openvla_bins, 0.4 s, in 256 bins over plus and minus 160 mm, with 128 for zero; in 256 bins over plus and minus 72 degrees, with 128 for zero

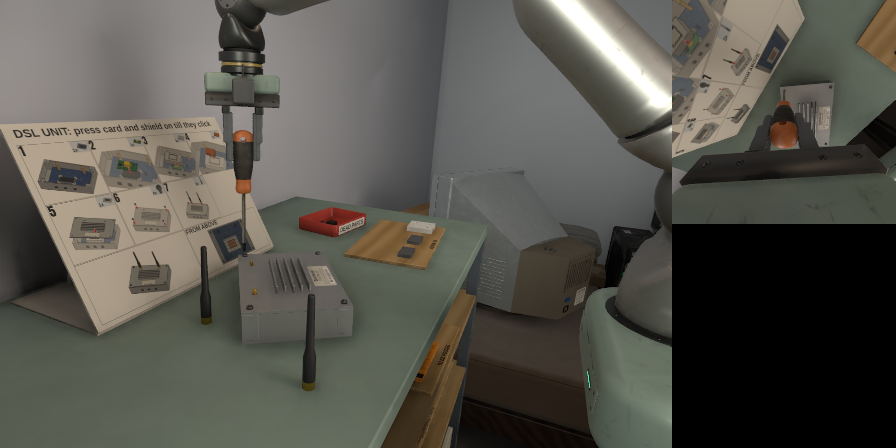R -150 -115 727, -5 96 28, 97 -2 23, 31. Base. Camera 322, 4 -96 -28

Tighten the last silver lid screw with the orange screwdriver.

129 128 129 132 40 103 51 128 128 128
